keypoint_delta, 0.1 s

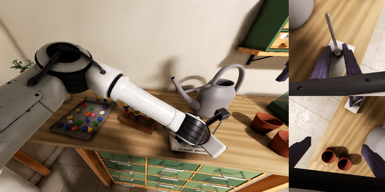R 418 115 192, 0 100 0, -24 0 97, 128. L 275 383 229, 64 70 31, 43 0 -90, 28. Base. Head 6 35. Camera 442, 0 57 82, 100 0 0

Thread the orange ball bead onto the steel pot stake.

R500500500 L500500500500499500501499500 B500500500
